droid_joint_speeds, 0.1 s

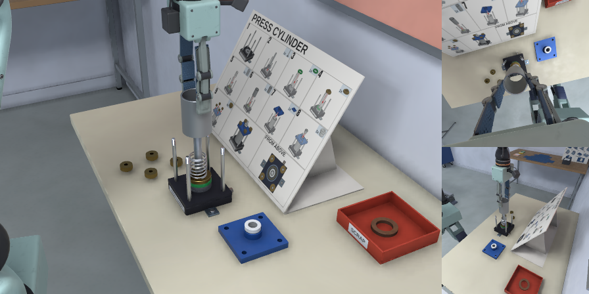R joints -33 15 8 89 -2 77 28, 394 301 1031, -1 0 -100, 22 -97 0, 55. Torso joints 246. Base. Camera 256 -566 1474, 17 83 -54, 98 -21 -1

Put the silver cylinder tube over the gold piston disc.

[0.00, 0.13, 0.00, 0.41, -0.03, -0.54, 0.03, 0.66, 0.000, 0.000, 0.000, 0.00]
